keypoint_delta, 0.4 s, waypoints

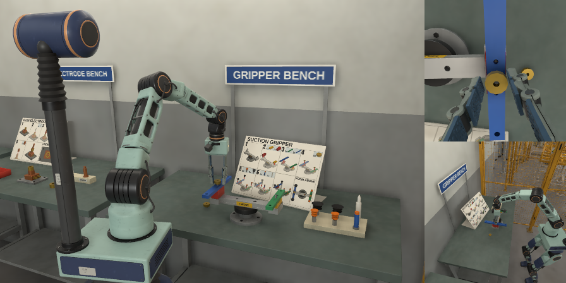R 8 569 1543, 0 100 3, -98 -1 19, 38. Base. Camera 1581, -1 25 97, 100 3 0

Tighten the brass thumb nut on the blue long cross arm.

R500499500487498549512501452 B500500500
